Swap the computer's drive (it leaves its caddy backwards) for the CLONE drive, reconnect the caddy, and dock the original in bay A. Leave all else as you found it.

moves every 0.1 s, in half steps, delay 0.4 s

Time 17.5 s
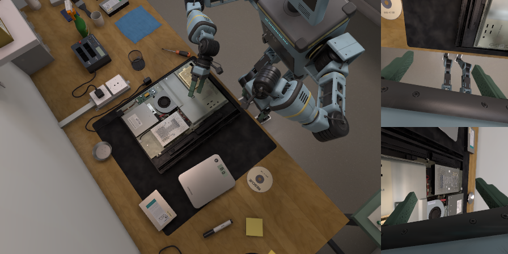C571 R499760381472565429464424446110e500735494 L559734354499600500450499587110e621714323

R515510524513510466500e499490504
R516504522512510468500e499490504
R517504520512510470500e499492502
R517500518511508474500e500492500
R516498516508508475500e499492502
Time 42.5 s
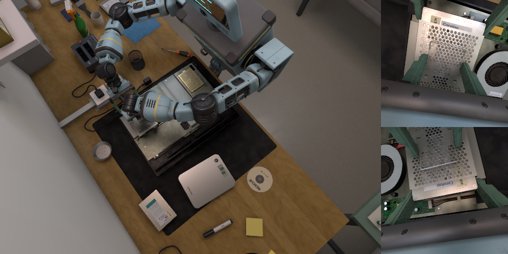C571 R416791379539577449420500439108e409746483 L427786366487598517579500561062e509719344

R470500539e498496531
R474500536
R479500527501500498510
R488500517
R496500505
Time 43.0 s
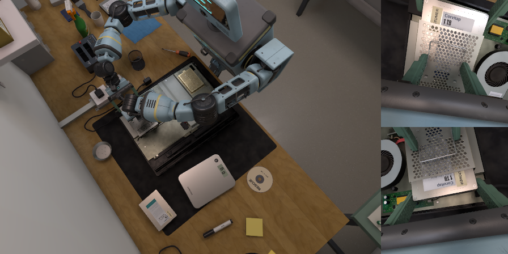C571 R413792383539577449421499439107e408745486 L427786366487598517579500561062e509719344

R509502486
R519502473
R524500466
R524500464
R523502468
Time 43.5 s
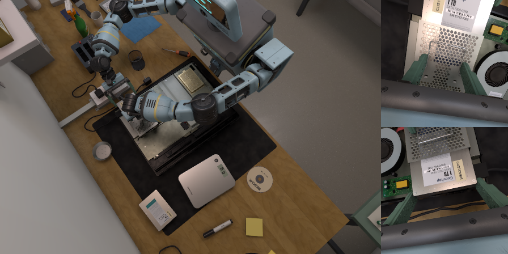C571 R409791389539577449420500439110e408745491 L427786366487598517579500561062e509719344

R519500475
R511500487
Re499494496
R501502498
hold
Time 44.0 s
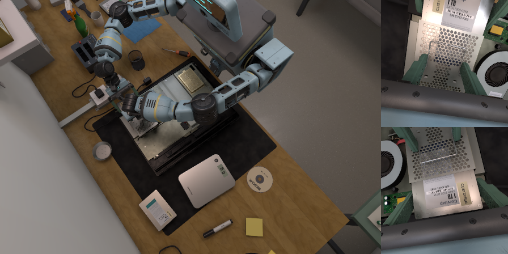C571 R415792381539577449421500439110e408746484 L427786366487598517579500561062e509719344

R501500498500498500460
R501500498500498500460
R503500499500500500460
R503500499500500500490
R500500500500498500490
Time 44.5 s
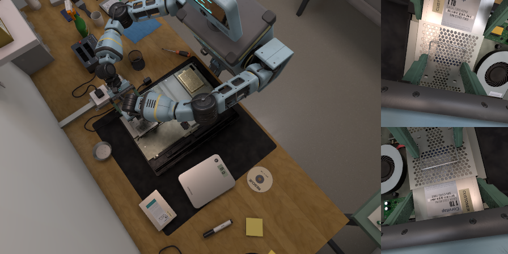C571 R416792380539577449420500439110e408745483 L427786366487598517579500561062e509719344

R489500513501498498490
R475500532
R457500553
R449500565
R449500567e500492551
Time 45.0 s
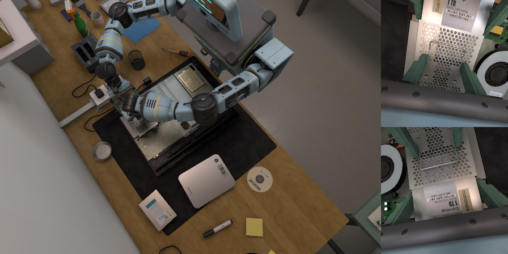C571 R416792379539577449420500439108e408745483 L427786366487598517579500561062e509719344

R452500564e502490547
R467498556500498500500e503490543
R486496548500496500500e503494535
R514490540500492500500e504494533
R536484537500490500500
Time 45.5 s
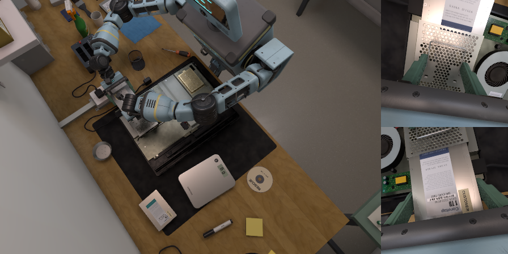C571 R406792393539577449421500439108e408745494 L427786366487598517579500561062e509719344

R560480543501486498500
R574476550499482497500
R583476548499482497500
R588478539498482499500e512486542
R592486509498486499500e503488516
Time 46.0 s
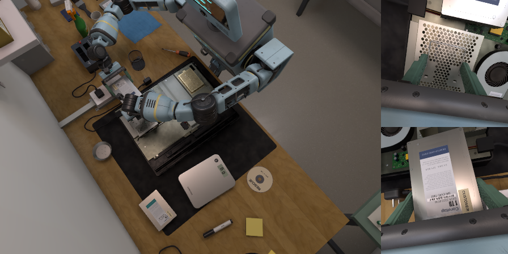C571 R406790407541577451424500435108e410743505 L427786366487598517579500561062e509719344

R592494477499490497500
R585502452
R572504440
R562504440
R553504448
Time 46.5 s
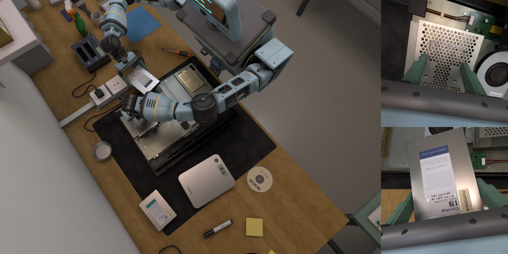C571 R429785416548577458435499424108e412740515 L427786366487598517579500561062e509719344

R543504457e493502451
R534502467e495502463
R516498482e499502479
R504498495
hold
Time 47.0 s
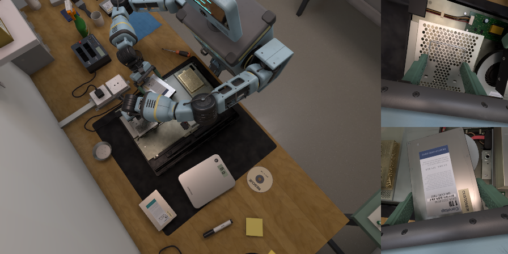C571 R448787402549577460436500423108e409744500 L427786366487598517579500561062e509719344

hold
hold
R500508500
R500518500500500500500
R498518499
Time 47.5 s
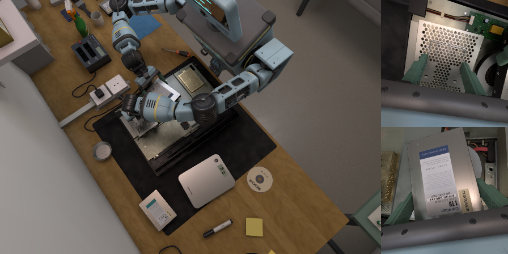C571 R453788398550577460437500423108e408744495 L427786366487598517579500561062e509719344

R498514499
R500512500
R500508500
R500504500 L500504500
R500506500500500500510 L500502500500500500515
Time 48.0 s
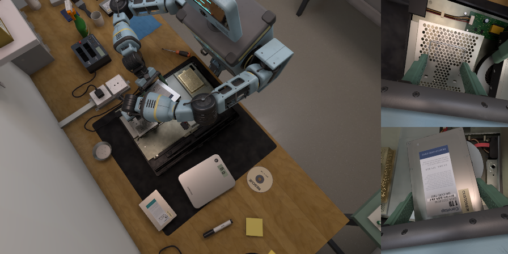C571 R453791398549577460436500423108e409746495 L427786366487598517579500561062e509719344

L500500500
hold
hold
R499496502 L500496500
R494472504 L502480501
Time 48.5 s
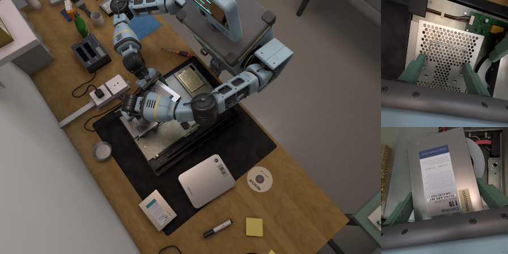C571 R453793398549577460437500423110e409747494 L427786366487598517579500561076e509719344

R489442509 L504462499
R480422515501506503500 L515460494
R474418521505514504500e497454528 L527470490
R458440531510532503500e502454545 L542474482
R442468542515552505500e508462566 L554476478
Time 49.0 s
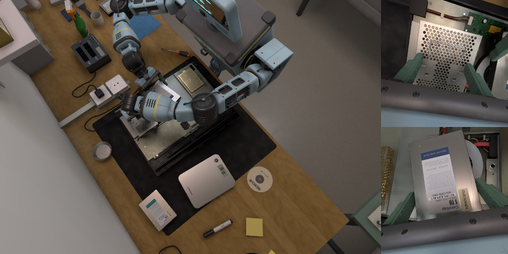C571 R452789398549577460437500423110e409746495 L427783366487598517579500561077e509718344

R437486551516562507500 L556478478
R436490553518564510500 L552478481e547472467
R434492554518564508500 L545482483
R434492554517564506500 L537486485
R437492557515566505500 L520492492
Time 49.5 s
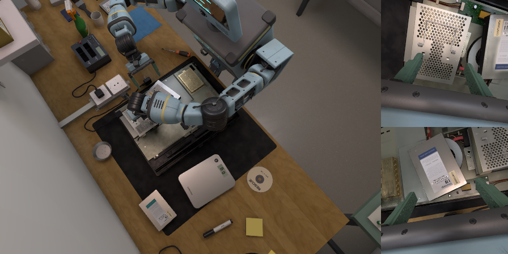C571 R441773407533582454416503445110e409735506 L437775362487598517579500561077e517711336

R442494561516566503500
R449498567513566498500
R454500569512566496500
R458500570511566493500
R460500571511566493500
